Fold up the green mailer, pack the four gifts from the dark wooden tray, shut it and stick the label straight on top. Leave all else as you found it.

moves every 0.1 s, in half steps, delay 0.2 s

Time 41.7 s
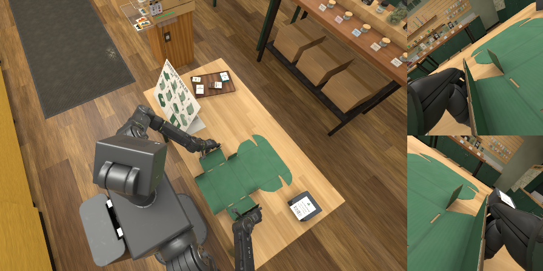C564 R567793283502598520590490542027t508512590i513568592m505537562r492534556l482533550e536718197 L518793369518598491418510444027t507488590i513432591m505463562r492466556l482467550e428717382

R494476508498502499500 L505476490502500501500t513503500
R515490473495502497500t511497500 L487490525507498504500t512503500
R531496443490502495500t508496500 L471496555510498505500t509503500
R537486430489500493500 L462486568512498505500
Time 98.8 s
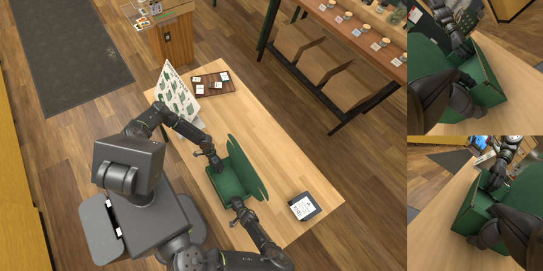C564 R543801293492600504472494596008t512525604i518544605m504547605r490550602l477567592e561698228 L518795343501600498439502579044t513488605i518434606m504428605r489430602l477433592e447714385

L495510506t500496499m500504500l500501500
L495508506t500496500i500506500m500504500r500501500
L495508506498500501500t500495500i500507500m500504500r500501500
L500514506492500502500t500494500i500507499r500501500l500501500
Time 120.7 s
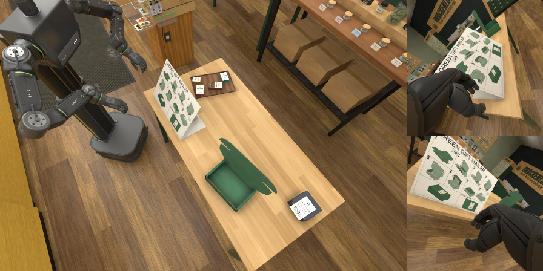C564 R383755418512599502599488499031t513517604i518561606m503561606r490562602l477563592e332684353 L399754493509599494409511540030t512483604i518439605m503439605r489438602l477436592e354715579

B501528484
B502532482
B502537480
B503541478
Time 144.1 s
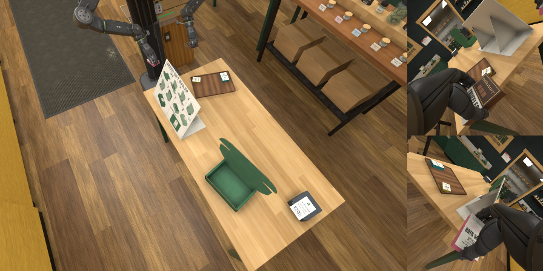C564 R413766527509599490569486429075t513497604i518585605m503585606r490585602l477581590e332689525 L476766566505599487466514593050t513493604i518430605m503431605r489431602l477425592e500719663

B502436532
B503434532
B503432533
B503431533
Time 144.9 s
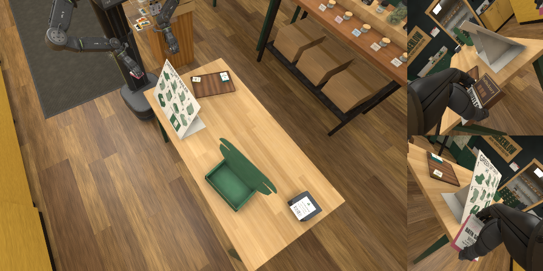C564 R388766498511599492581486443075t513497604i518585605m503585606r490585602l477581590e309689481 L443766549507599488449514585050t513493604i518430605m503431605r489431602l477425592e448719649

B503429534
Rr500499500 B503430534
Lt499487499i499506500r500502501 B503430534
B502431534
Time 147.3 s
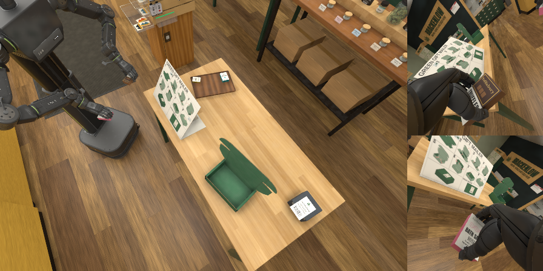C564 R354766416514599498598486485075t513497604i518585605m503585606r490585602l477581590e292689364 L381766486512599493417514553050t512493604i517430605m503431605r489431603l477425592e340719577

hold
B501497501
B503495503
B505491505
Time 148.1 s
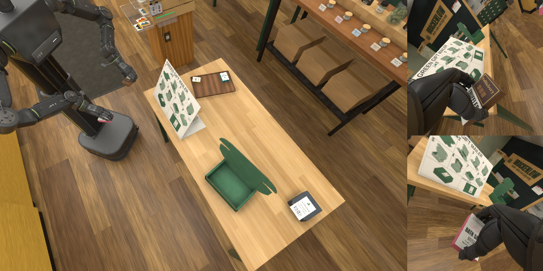C564 R356766412514599498598486488075t513497604i518585605m503585606r490585602l477581590e294689358 L381766482512599493415514551050t512493604i517430605m503431605r489431603l477425592e337719571

B513473514
B515470515
B517467517
B518464519
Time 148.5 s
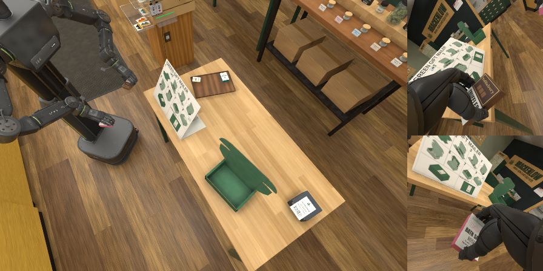C564 R360766403514599498599486491075t513497604i518585605m503585606r490585602l477581590e300689348 L382766475512599493413514548050t512493604i517430605m503431605r489431603l477425592e335719563

Rt499514501r501498500 B519461520
B521459521
B523456523
B524453525
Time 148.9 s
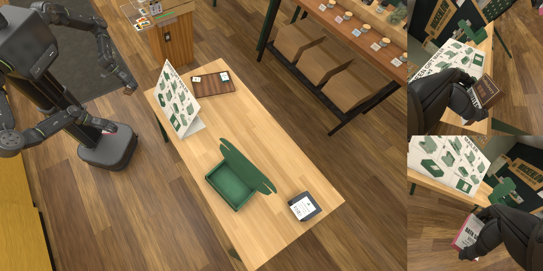C564 R366766392514599499599486496075t513497604i518585605m503585606r490585602l477581590e309689332 L385766465512599494411514544050t512493604i517430605m503431605r489431603l477425592e333719549

B525450526
B527448527
B528446528
B529444529
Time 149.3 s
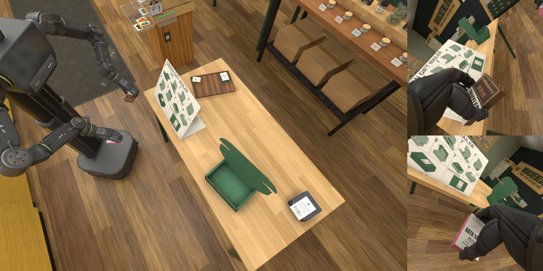C564 R377766375514599500599486504075t512497604i518585605m503585606r490585602l477581590e324689314 L389766449513599495408514536050t512493604i517430605m503431605r489431603l477425592e331719532

B530442530
B531440531
Rt501514501r500497501 B532439532
B533437533
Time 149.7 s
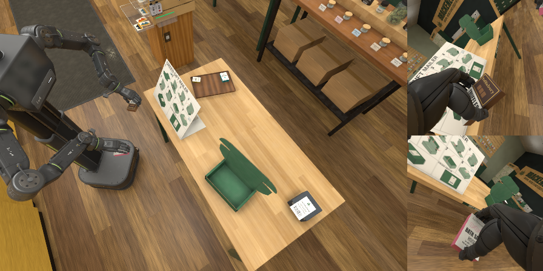C564 R390766358514599502598486513075t512497604i518585605m503585606r490585602l477581590e342689292 L396766433513599496405514528050t512493604i517430605m503431605r489431603l477425592e331719510

B534436533
B534435534
B534434534
B535433535
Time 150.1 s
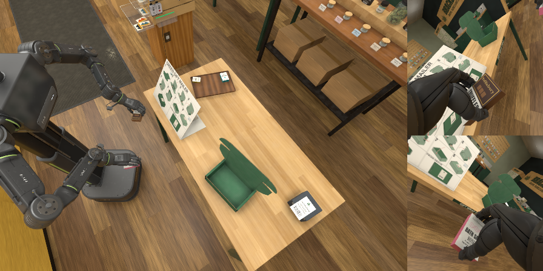C564 R405766342514599503597486522075t513497604i518585605m503585606r490585602l477581590e366689270 L404766417514599497403514520050t512493604i517430605m503431605r489431603l477425592e333719486

B535433535
B535432535
B536432535
B536432535
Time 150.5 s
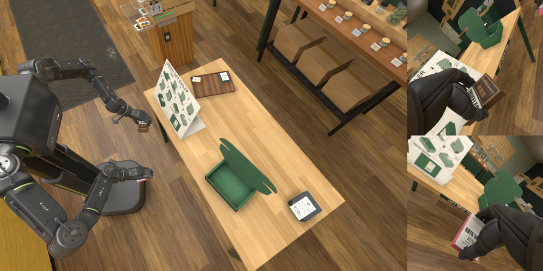C564 R426766323513599504593486533075t513497604i518585605m503585606r490585602l477581590e392689249 L417766397514599499401514508050t512493604i517430605m503431605r489431603l477425592e337719460

B536433535
Ri500492501r500499500 B535433535
B535433535
B534434535
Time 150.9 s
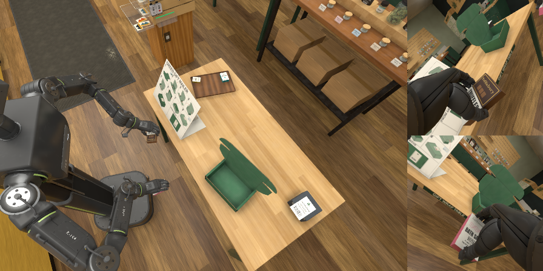C564 R448766308513599506589486543075t513497604i518585605m503585606r490585602l477581590e422689231 L431766381514599500401514497050t512493604i517430605m503431605r489431603l477425592e345719435

B534435534
B534436533
B533437533
B532439532
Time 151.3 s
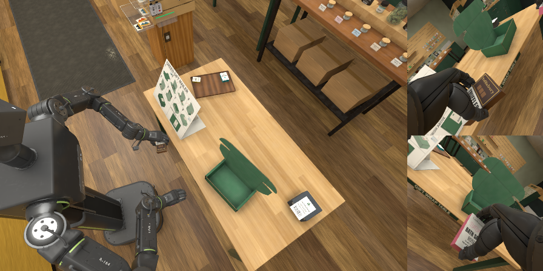C564 R470766295512599507585486552075t513497604i518585605m503585606r490585602l477581590e452689216 L445766366514599502402514487050t512493604i517430605m503431605r489431603l477425592e354719411

B531440531
B530442530
B529444529
B528446528
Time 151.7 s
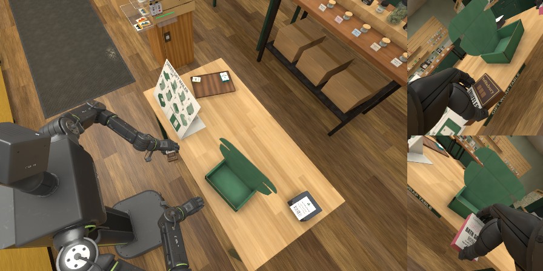C564 R492766286511599508579486559075t513497604i518585605m503585606r490585602l477581590e482689206 L460766354513599503403514478050t512493604i517430605m503431605r489431603l477425592e366719390

B527448527
B525450526
B524453525
B523455523
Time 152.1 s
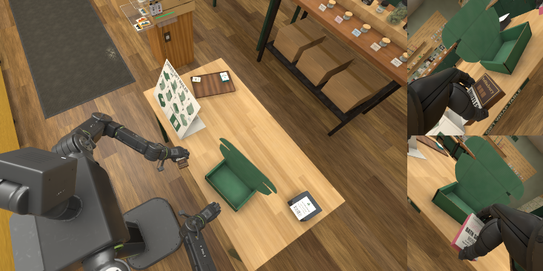C564 R512766280510599509574486566075t513497604i518585605m503585606r490585602l477581590e509689199 L474766345513599504406514470050t512493604i517430605m503431605r489431603l477425592e377719372

B521458521
B519461520
B518464519
B517467517
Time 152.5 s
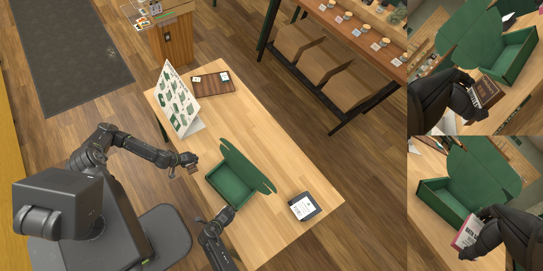C564 R526766276510599510570486570075t513497604i518585605m503585606r490585602l477581590e532689194 L485766339513599505408514464050t512493604i517430605m503431605r489431603l477425592e388719358

B515471515
B513474514
B512477512
B510480510
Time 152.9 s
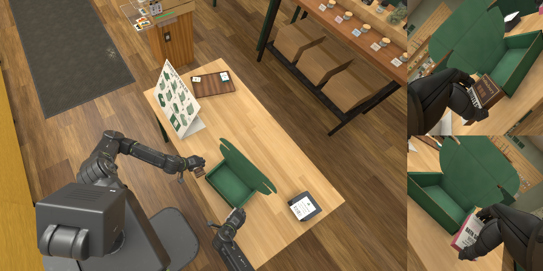C564 R540767274509599510566486574075t513497604i518585605m503585606r490585602l477581590e549689192 L495766334512599506410514459050t512493604i517430605m503431605r489431603l477425592e396719349

B508484508
B506487507
B505490505
Lt501487499i501506499 B503494503
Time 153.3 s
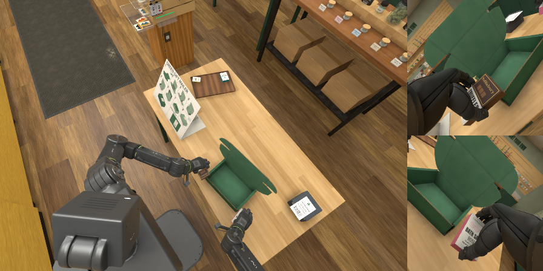C564 R547766273509599511564486576075t513497604i518585605m503585606r490585602l477581590e559689192 L500766332512599506411514457050t512493604i517430605m503431605r489431603l477425592e402719343

Rt499514501i501492502r500498500
hold
hold
L540512494497488503500
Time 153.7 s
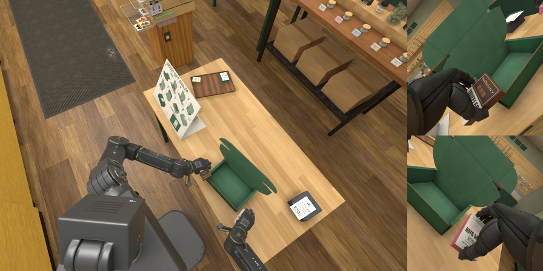C564 R549766272509599511563486577075t513497604i518585605m503585606r490585602l477581590e562689192 L502766331512599506411514456050t513493604i518430605m503431605r489431603l477425592e403719341

L586526487494478508500
L623536480491468513500
L635540476492466515500
L626548475491468513500
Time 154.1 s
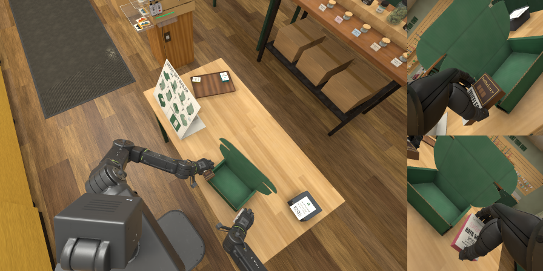C564 R548766273509599510563486577075t512497604i519585605m503585606r490585602l477581590e562690192 L509769331510599505414511449050t513493604i518430605m503431605r489431603l477425592e409723339

L606558476493472511500
L574574482494480508500e595518448
L547590488e566514457
L524600495498494501500e541512463
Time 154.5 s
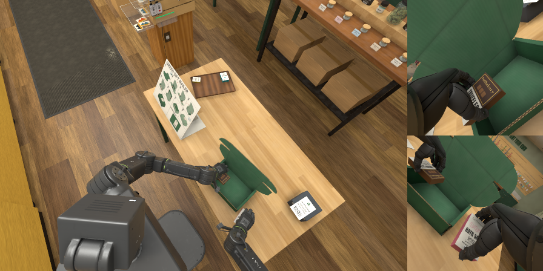C564 R549766273509599511563486577075t512497604i519585605m503585606r490585602l477581590e562689192 L528777328501600501424502435050t513493604i518430605m503431605r489431603l477425592e432732329

Rt501514501i499491502r500497501 L510602497e526512467
L502588499
L498568499
L496540499
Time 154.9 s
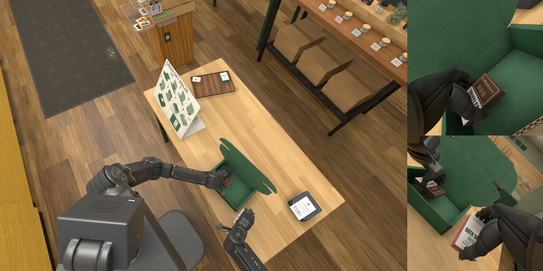C564 R549766273509599511563486576075t512497604i518585605m503585606r490585602l477581590e562689192 L533793327500600499427500432050t513493604i518430605m503431605r489431603l477425592e441734323

hold
hold
hold
hold
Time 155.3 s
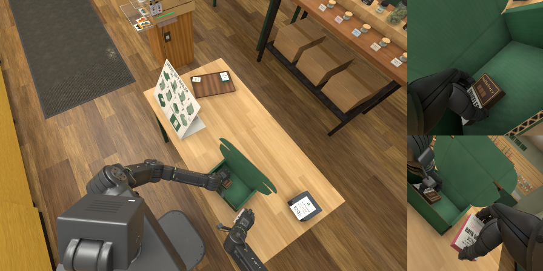C564 R549766272509599511563486577075t513497604i518585605m503585606r490585602l477581590e562690192 L533799327500600500427500432050t513493604i518430605m503431605r489431603l477425592e442735320

Rr500499500 L498500501t499490500i500505501m500503500
Lt500497500i500502500m500501500r500501500
Lt500501500i500499500m500499500r500499500
Lt500501500m500499500r500498500l500499499
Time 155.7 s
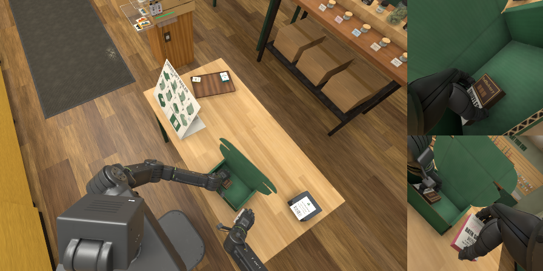C564 R549766273509599511563486577075t513497604i518585605m503585606r490585602l477581590e562690192 L533800327500600500427500432050t513493604i518430605m503430605r489431603l477425592e442735320

Lt500502500i500498500m500498500r500497500l500498499
Lt500502500i500497500m500497500r500497500l500497499
Lt500505500i500494500m500494500r500493500l500494498
Lt500506500i500493500m500492500r500491500l499492497
Lt500504500l500495498
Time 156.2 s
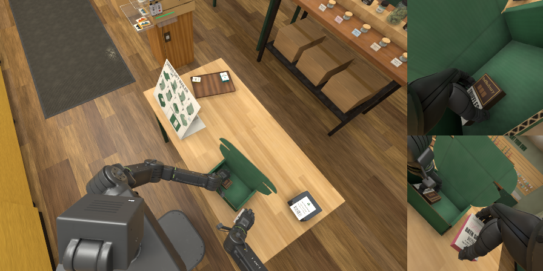C564 R549766273509599511563486577075t513497604i518585605m503585606r490585602l477581590e562690192 L533800327501600500427500432056t513496604i518427605m503428605r489428603l477424591e442735320

L498498499r500496499l500499500
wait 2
L498492499
L498456501
R498498501 L496416501
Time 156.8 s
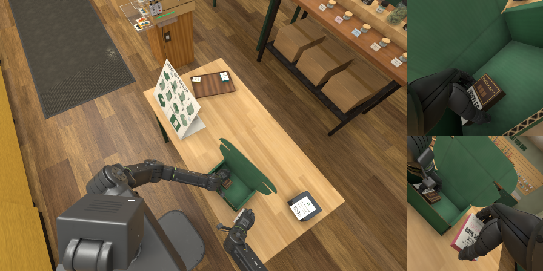C564 R549766273509599511563486577075t513497604i518585605m503585606r490585602l477581590e562690192 L533800327501600500427500432068t513501604i518421605m503421605r489420602l477420590e442735320

R498500507 L491386505502500499500
R496502522498502501500 L481374512502504499500e474480545
R496510556495506504500 L457380530503510497500e448474562
R497518593493510506500 L429390549506518492500e417464577
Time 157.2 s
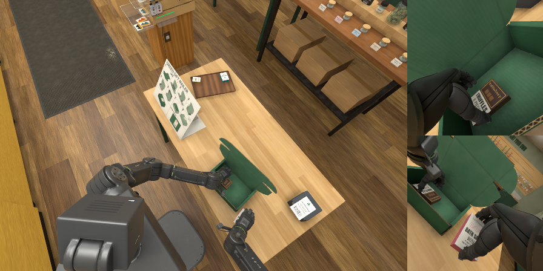C564 R549766273509599511563486577075t513497604i518585605m503585606r490585602l477581590e562690192 L533790327501600500427501432068t513501604i518421605m503421605r489420602l477420590e440734323

R496526631490512509500 L402404569507526489500e380450588
R494532652488514510500 L384412581509530487500e360430590
R493540648488516510500t499514501r500498500 L384422579509530489500
R492550634490514509500 L396432569507528489500
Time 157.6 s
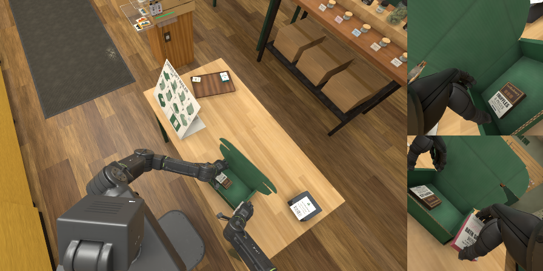C564 R549769284506600507566491574075t513497604i518585605m503585606r490585602l477581590e563692205 L524772333504600503422505438068t513501604i518421605m503421605r489420602l477420590e429730333

R494570598493510506500 L423448548506520492500
R496586564497506505500e450552578 L449464532505514494500
R499600532e451556552 L473480514
R502604512e452556535
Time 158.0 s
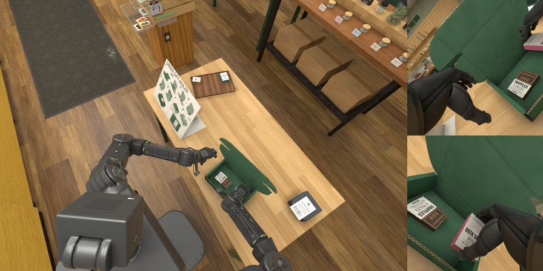C564 R548778306501600500572499569075t512497604i518585605m503585606r490585602l477581590e557698227 L508761345511599506414513451068t513501604i518421605m503420605r489420602l477420590e408717345

R501590502
R499570498 L498498499
R499542496
hold
